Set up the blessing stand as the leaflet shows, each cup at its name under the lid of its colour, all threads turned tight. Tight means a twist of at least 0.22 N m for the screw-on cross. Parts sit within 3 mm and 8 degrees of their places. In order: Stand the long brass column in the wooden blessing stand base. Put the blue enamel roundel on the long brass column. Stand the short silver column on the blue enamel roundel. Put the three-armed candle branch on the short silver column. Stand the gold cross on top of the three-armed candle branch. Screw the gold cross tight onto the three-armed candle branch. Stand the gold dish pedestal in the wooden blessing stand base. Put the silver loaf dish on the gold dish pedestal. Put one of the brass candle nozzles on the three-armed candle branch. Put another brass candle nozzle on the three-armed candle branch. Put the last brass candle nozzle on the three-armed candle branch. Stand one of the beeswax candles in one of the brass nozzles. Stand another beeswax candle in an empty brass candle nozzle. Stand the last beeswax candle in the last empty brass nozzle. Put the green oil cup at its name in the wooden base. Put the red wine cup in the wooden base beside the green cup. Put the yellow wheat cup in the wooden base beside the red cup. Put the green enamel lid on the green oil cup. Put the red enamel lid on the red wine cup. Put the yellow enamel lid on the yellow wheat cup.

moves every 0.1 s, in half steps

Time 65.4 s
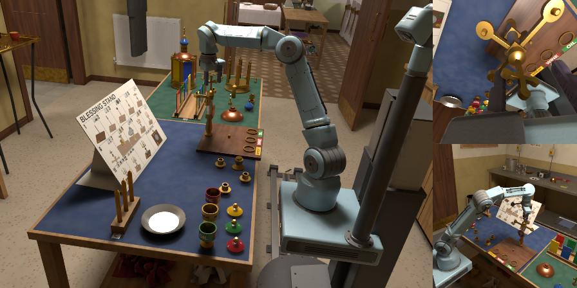C529 R494620589501600501578499562058e567572551

R505502540
R517502539
R530500528500502500500
R539500517
R542500499
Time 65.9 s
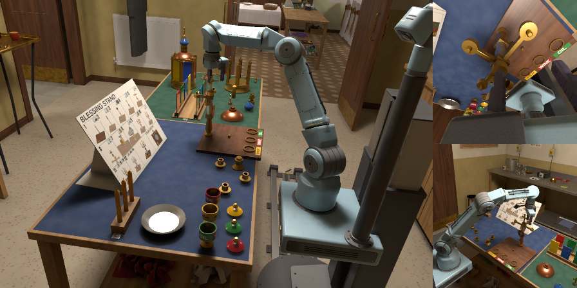C529 R500620597500600500579499561058e569573554

R539500481
R528500468
R515500461500502500500
R497498460e511488483
R483498461
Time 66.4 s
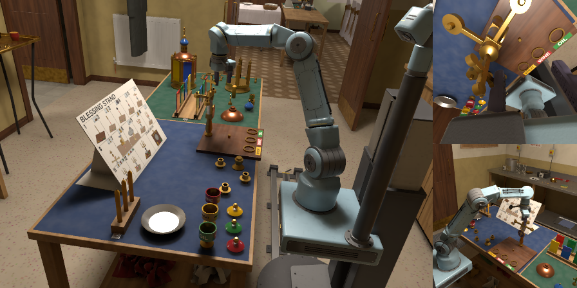C529 R506620590500600501579499561058e576567548

R470500472
R459500481
R456500501
R461502517
R472502532500502500500
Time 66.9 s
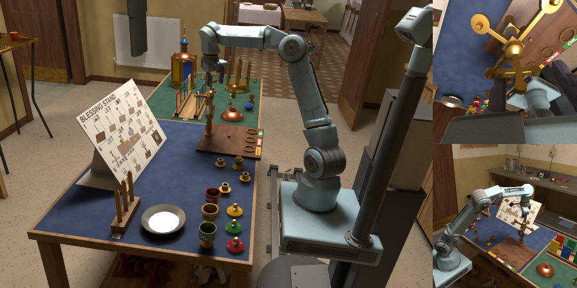C529 R496620587500600501579499561058e569570549

R485502539
R503502542
R517500539
R530500528
R541500517500502500500
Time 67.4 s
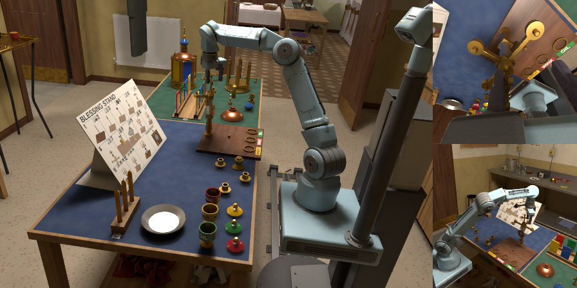C529 R497620596500600500580499560058e567574554

R544500501
R539500485e541476485
R526500470
R517500461
R499500456500500500500
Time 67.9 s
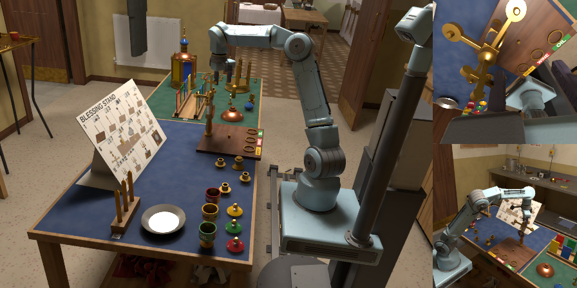C529 R506621591500600500580500559058e576568549

R485498461500502500500
R468500472
R459500483
R458500499
R461502515
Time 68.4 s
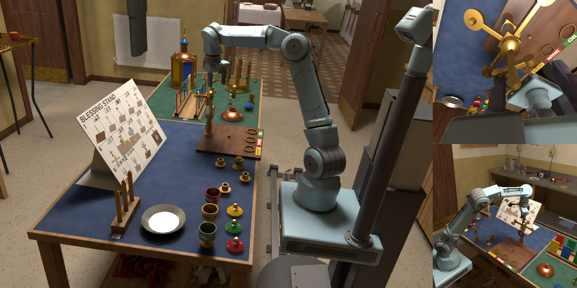C529 R498620586500600501581499559058e571569548

R472502530
R483502541500502500500
R501500542
R517500539
R530500528e523500514
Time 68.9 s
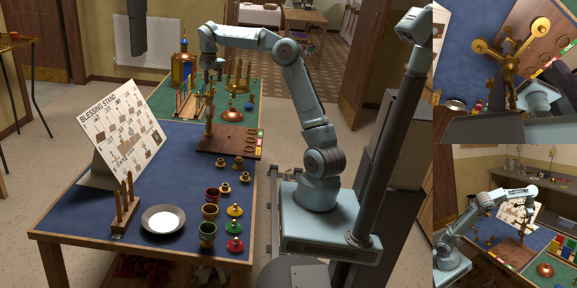C529 R495621595501600500581499558058e566574553

R539502517
R542502501500502500500
R539500485
R530498470
R517498461
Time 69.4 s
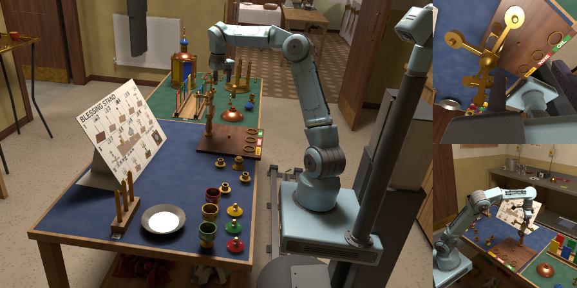C529 R505621595500600500582500557058e575569551

R499500458500500500500
R485500461
R470500472
R461500483500502500500
R458502499
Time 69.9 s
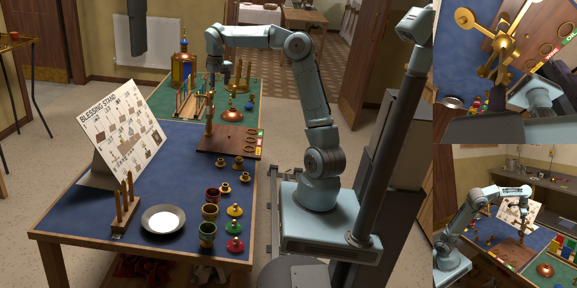C529 R500621585500600501583499557058e573567547

R461500513
R470502530
R483502539
R496500538
R504500528
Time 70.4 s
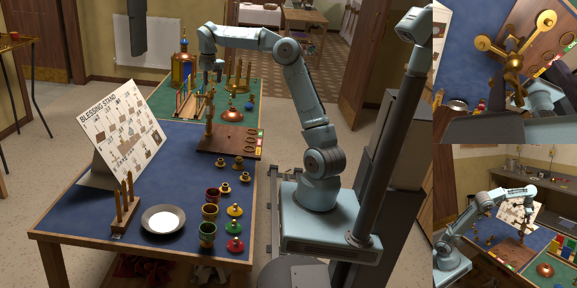C529 R494621592500600501583499556058e565573552

R509502509
R515506487e520490497
R516506477
R515502479
R509502489
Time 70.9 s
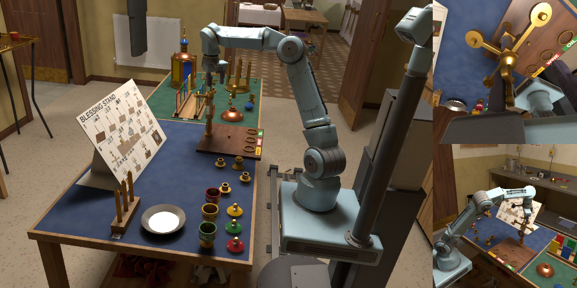C529 R498622590500600501583499556058e570571551

hold
hold
R500498500500500500460
R500498500500500500460
R502500500500500500460
